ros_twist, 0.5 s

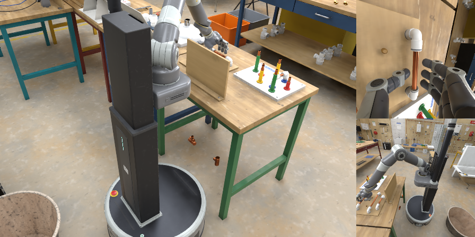R 713 340 69, 58 1 -81, 81 1 58, 27, tips 0 -26 175, 30 24 178, 0 24 178, -30 24 178. Base. Camera -563 -973 936, 47 64 -62, 82 -58 2

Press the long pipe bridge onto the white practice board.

twist: {linear: {x: 0.012, y: 0.000, z: -0.016}, angular: {x: 0.00, y: 0.00, z: 0.00}}
gripper: {position: 0.026}
thumb: {thumb_x: 0.000, thumb_y: 0.003, thumb_z: 0.000}
index: {index_x: 0.000, index_y: -0.004, index_z: 0.000}
middle: {middle_x: 0.000, middle_y: -0.004, middle_z: 0.000}
ring: {ring_x: 0.000, ring_y: -0.005, ring_z: 0.000}
cmd_vel: {linear: {x: 0.000, y: 0.000}, angular: {z: 0.000}}
